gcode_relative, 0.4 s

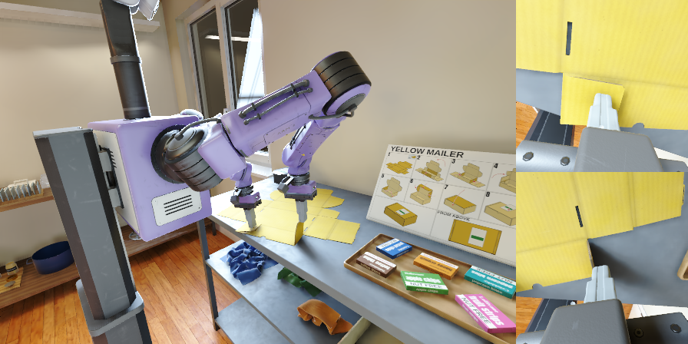R 437 -193 87, 2 -6 -100, 28 -96 6, 0. L 378 5 22, 5 -13 -99, 28 -95 14, 0. Base. Camera -155 -670 469, 63 73 -27, 74 -67 -8

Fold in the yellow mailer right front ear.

T1 G91 G1 X-11.7 Y39.8 Z-33.0 A6.7 B2.3 C0.5 S0.0
T2 G91 G1 X-0.1 Y0.9 Z2.9
M100 (base) -0.1 0.0 0.0
